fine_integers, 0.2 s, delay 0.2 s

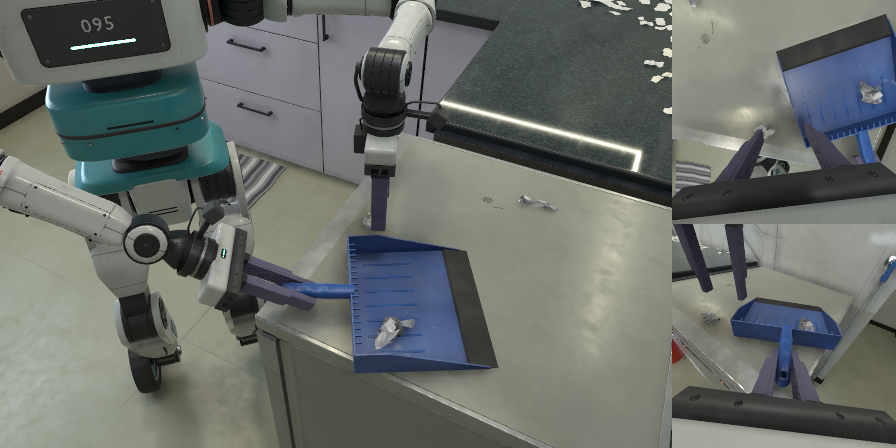R 504 228 38, 21 82 -53, 97 -25 0, 22. L 390 394 85, 1 1 -100, 91 -41 1, 76. Camera 1060 128 728, -70 19 -69, 28 96 -2
50414,22841,3849,-18430,-14201,-10193,2169,38987,39351,8474,26341,17118,186,7592

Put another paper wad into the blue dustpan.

50401,22832,3861,-18436,-14193,-10180,0,34305,40478,8226,27815,14565,65,7592
